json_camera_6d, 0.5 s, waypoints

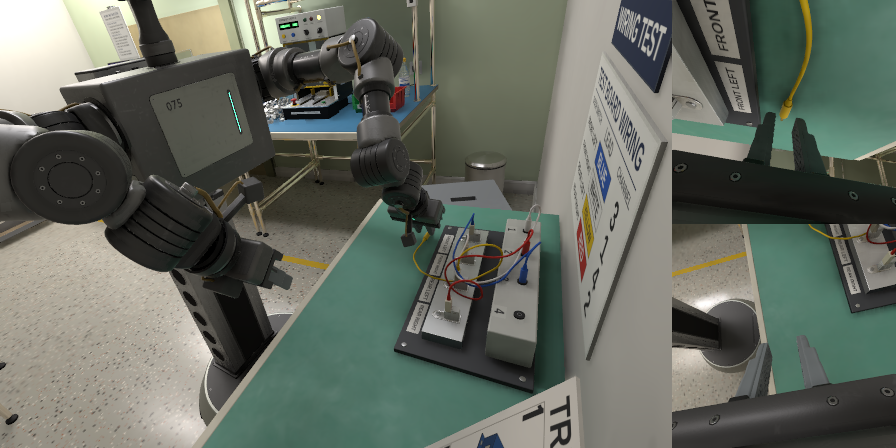R -93 81 516, 38 39 84, 88 12 -46, 30. L 215 11 833, 42 42 81, -83 -18 52, 21. Base. Camera 1309, -15 -84 -52
{"right": {"position": [-0.093, 0.081, 0.516], "rotation": [0.286, -0.911, 0.297, 0.878, 0.125, -0.461], "gripper": 0.030}, "left": {"position": [0.215, 0.011, 0.833], "rotation": [-0.360, 0.892, -0.274, -0.833, -0.175, 0.525], "gripper": 0.021}, "base": [0.000, 0.000, 0.000]}

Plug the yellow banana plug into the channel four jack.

{"right": {"position": [-0.093, 0.081, 0.516], "rotation": [0.286, -0.911, 0.298, 0.878, 0.125, -0.461], "gripper": 0.030}, "left": {"position": [0.218, 0.027, 0.845], "rotation": [-0.339, 0.909, -0.243, -0.832, -0.169, 0.529], "gripper": 0.000}, "base": [0.000, 0.000, 0.000]}
